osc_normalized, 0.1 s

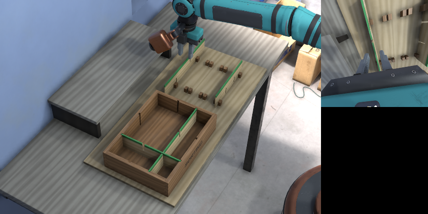R 739 -266 107, 0 0 -100, -93 37 0, 30. Camera 590 1239 1374, 11 -69 -72, -99 -16 0

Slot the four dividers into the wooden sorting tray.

[0.001, 0.006, -0.025, 0.000, 0.000, 0.000, 0.45]
